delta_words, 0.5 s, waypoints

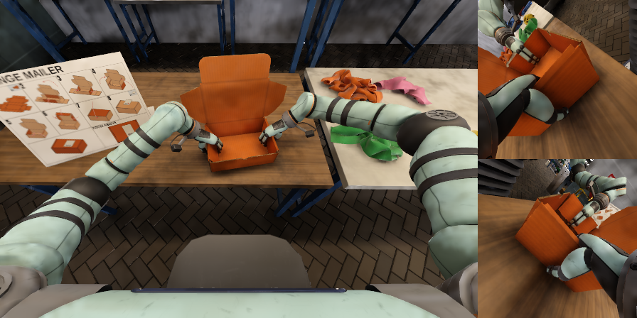R 116 520 388, -12 99 -2, -97 -12 -19, 7, tips 13 29 104, 18 48 104, 4 49 105. L -110 512 343, -8 100 -3, -98 -9 -18, 25, tips 14 -27 103, 18 -66 105, 4 -63 105. Base. Head 0 50. Camera 1337, 0 85 52, 100 0 0

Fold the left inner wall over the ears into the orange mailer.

R right 1 down 7 near 1 tipleft 1 close 7t501507498i500498500m499501499 L left 5 up 1 tipaway 2 tipright 10 close 13t501485495i499520496m500507497 B500500500 E499500
